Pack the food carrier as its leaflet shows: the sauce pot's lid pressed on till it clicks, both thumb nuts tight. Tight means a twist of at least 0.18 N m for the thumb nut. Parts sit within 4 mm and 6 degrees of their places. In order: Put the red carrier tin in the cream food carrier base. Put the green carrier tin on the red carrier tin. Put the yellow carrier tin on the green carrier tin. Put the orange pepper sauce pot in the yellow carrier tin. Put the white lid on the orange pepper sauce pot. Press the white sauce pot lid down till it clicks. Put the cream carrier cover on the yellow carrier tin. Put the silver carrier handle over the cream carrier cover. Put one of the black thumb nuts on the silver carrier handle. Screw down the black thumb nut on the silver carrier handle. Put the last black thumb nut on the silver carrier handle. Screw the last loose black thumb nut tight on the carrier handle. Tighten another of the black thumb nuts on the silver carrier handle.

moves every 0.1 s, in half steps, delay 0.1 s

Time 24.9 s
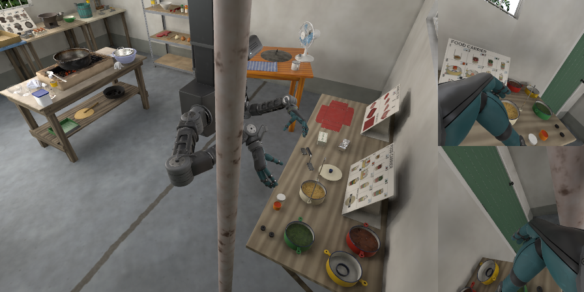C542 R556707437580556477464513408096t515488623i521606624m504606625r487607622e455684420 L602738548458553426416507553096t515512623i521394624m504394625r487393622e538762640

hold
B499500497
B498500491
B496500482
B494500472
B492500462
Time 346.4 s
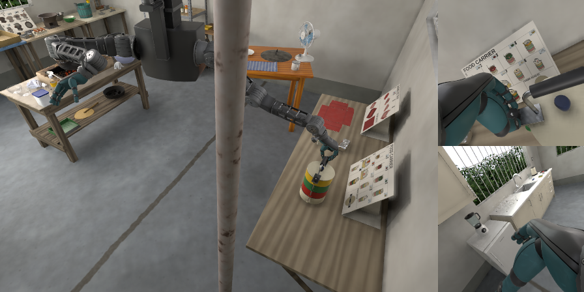C542 R329646484498556417401513511096t515488623i521606624m504606625r487607622e286623577 L640750507501600502405501530017t517470624i524439625m505439625r490457556e543686563

L499498496500510500500
L499498496498510501500
L499498496498510501500
L499498498500510500500t499469487i496517493m500516492
L499498498500512500500
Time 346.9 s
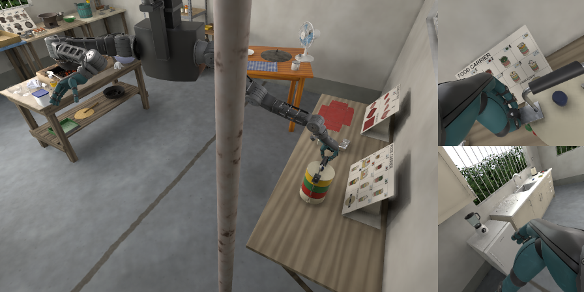C542 R329646484498556417401513511096t515488623i521606624m504606625r487607622e286623576 L640750507501600501407501538017t516470624i524439625m505439625r490457556e543685564

L499498496499512498500
L499498498499510498500
L499498498500510500500
L499498498500510500500
L499498498500516500500
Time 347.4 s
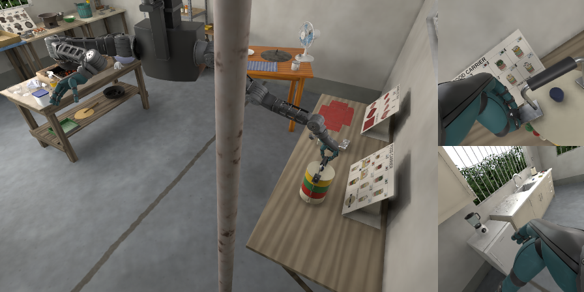C542 R329646484498556417401513511096t515488623i521606624m504606625r487607622e286623577 L640750506502600501411501546017t516471624i523439625m505439625r490457556e544685566

L499498498500526500500
L499498498500530500500t498469487i498518493
L499498498500530500500
L499498498500532500500
L499498498500532500500
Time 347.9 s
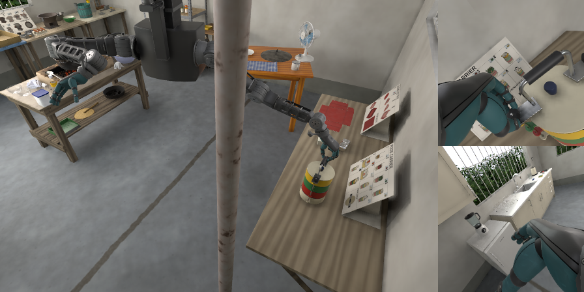C542 R329646484498556417401513511096t515488623i521606624m504606625r487607622e286623577 L640750506502600501427501568017t515471624i524439625m505439625r490457556e547681567

L499498498500526500500
L499498498500518500500
L499498496500512500500
L499498496498510501500
L499498498498510501500
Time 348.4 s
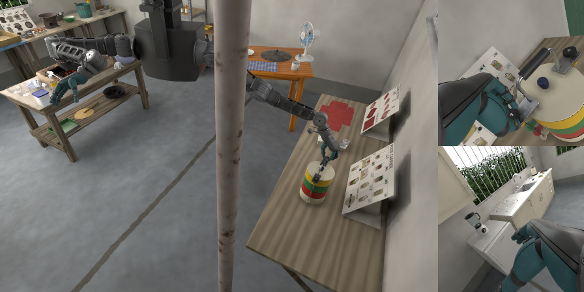C542 R329646484498556417401513511096t515488623i521606624m504606625r487607622e286623576 L640750506502600500439501579017t515471624i524439625m505439625r490457556e549679565

L499498498500512500500
hold
L497498499500504500500
hold
L499498498t497469487
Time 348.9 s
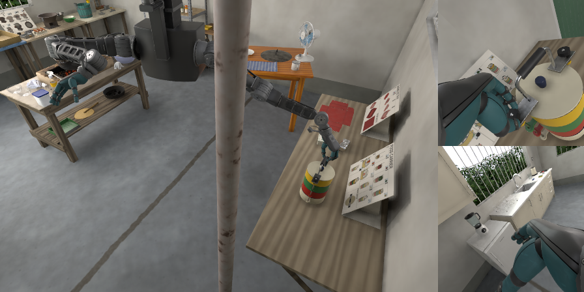C542 R329646484498556417401513511096t515488623i521606624m504606625r487607622e286623577 L640750506502600500443501582017t515470624i524439625m505439625r490457556e550678564

hold
L499500498
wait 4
Lt498470488i497516493
Lt498485496i499508498m501508497
Lt500501500i500499500m500499500
Lt500502500i500497500m500498500
